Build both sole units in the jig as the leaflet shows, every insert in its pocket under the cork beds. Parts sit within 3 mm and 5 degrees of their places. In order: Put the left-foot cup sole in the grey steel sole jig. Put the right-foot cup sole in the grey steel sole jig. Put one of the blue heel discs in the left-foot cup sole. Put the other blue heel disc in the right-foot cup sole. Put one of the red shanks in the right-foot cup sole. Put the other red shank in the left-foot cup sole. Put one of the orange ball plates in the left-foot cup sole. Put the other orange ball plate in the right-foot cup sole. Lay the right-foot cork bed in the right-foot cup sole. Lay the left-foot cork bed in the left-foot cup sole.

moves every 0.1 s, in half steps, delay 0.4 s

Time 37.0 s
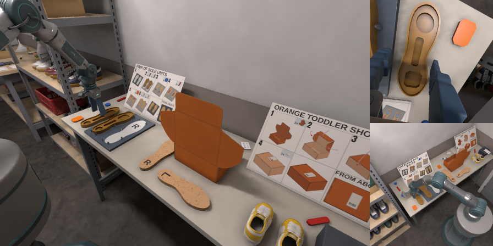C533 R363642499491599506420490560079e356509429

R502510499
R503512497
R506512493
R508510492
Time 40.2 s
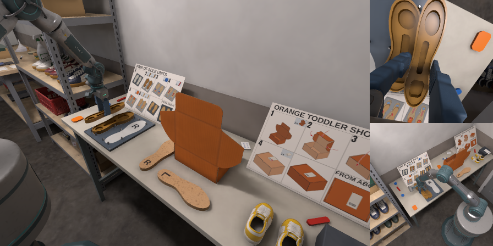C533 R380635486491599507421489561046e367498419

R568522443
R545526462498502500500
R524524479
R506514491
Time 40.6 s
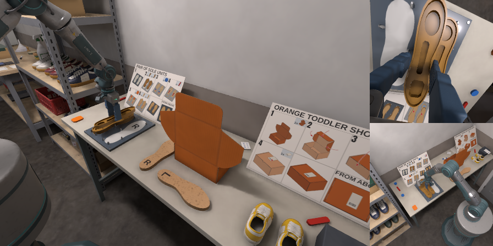C533 R402634468491599507422489562045e378495411

hold
R496496499
hold
hold
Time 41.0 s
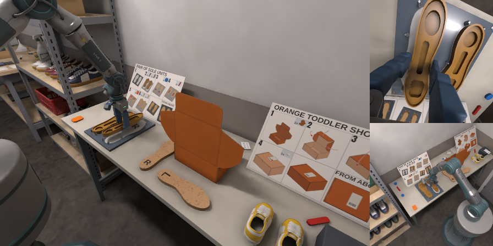C533 R413640460491599507423489563045e386498409

hold
hold
R496496499
hold
hold
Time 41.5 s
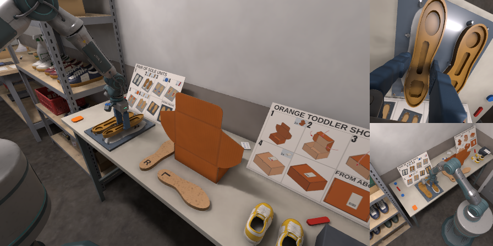C533 R413640460492599507423489563045e387498409

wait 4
R504504493499498498500
R511510488
R509514490
R505510495498500500500
R500508498
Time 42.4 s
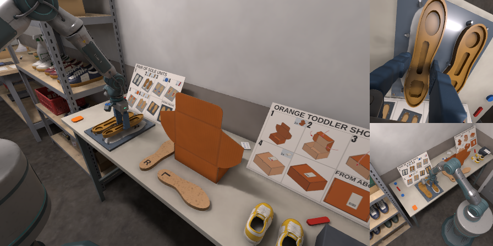C533 R413640460492599507423489563045e386498409

R498506500
R496506499
R498504500
R499502498
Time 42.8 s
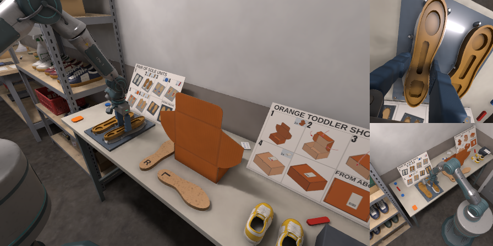C533 R415644459492600505423491563045e388500410

R498500500500500500536
R496498501
R493496504
R490498506
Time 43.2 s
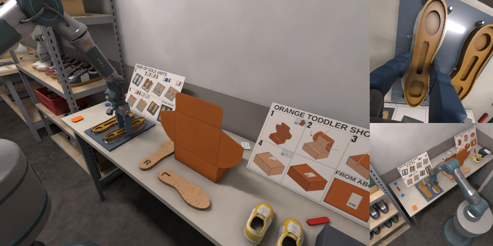C533 R414645459492600505422491562045e388502411

R488498505
R488496505
R491492504
R493494502
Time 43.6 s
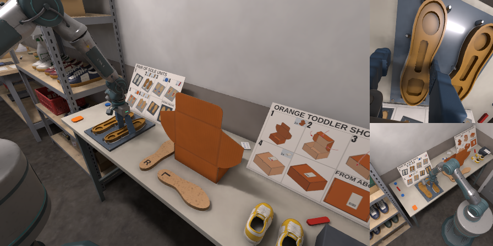C533 R414645459492600505423491563082e388502411

hold
hold
hold
R499486498
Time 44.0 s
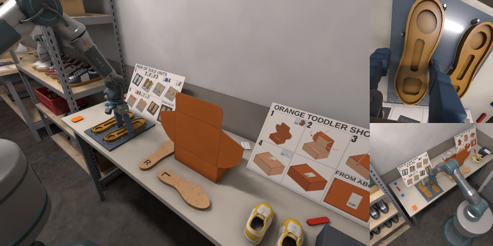C533 R412645460492600505422491562082e387502412

R499472498500500500465
R499460498
R498458500
R498460500
R498466500
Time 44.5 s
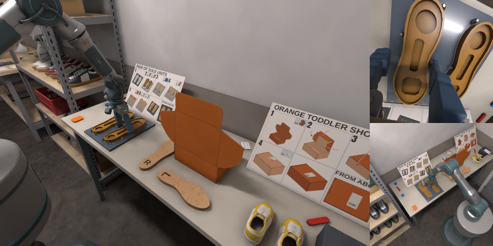C533 R412645461492600505422491562082e387501411

R499478498
hold
hold
hold
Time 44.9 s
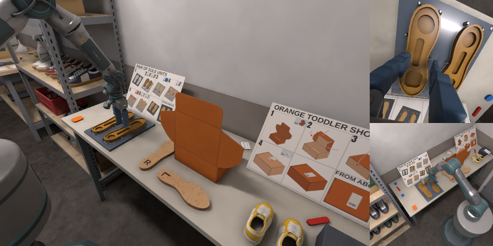C533 R412637461492600505422491563047e385496409

hold
B507503500
B520509500
B534516500
B545521500
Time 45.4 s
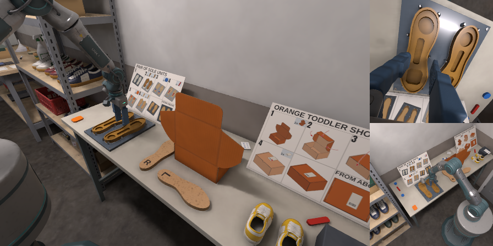C533 R412635461492600505422491563047e384495408

B553525500
R497496497 B556526501
B553525501
B546521500
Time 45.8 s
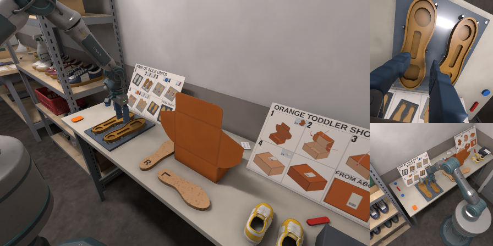C533 R412634468492600505423491563047e384495416

B536516500
B523510500
hold
hold
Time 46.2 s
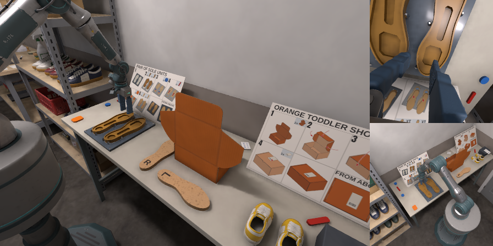C533 R410635490492600505422491562047e382495439

hold
hold
hold
hold
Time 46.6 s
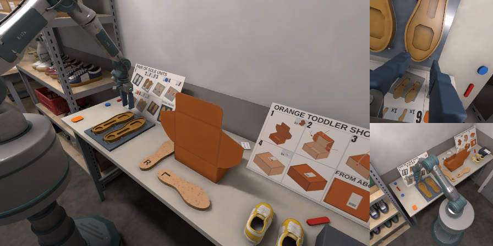C533 R409635504492600504422491562047e381494450

hold
R481480510500488500500
R461466523502476500500
R441466539501458502500
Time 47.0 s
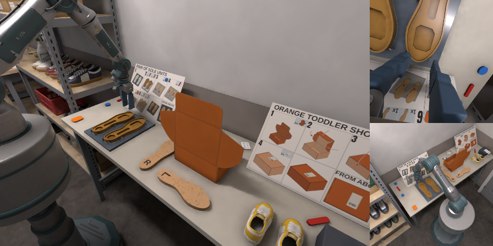C533 R409635503492600505422491562047e382495450

R429482544501444502500
R426492550503432505500
R426498550503426505500
R428502548503424505500
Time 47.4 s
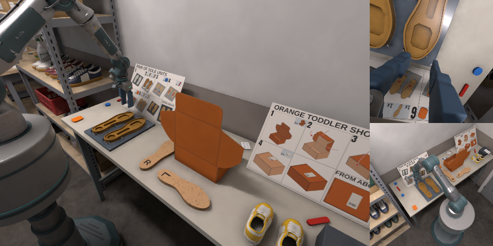C533 R407633505492600504419491558047e379493450

R429508546501424504500
R429512544500426506500
R431516545500426506500
R431520545500426506500
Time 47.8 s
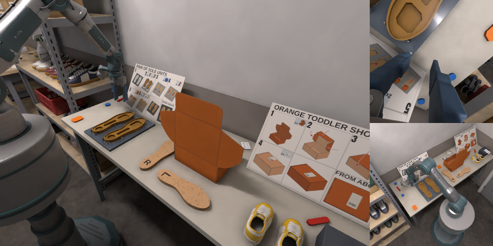C533 R392629515488599501402488515047e372494456

R431526545499428506500
R436536542499436504500
R446544534500448502500
R464542522500466502500
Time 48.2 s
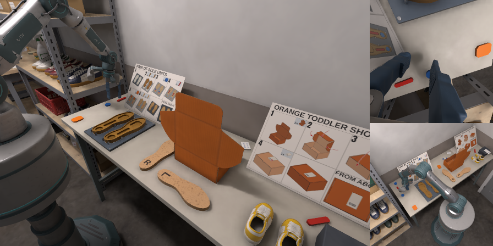C533 R377632525486599494409485462047e364501464

R481534510500482502500
R495518503
hold
hold
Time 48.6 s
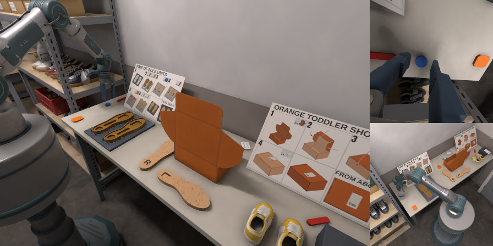C533 R366638533488598487432482429047e356512472

hold
hold
hold
hold
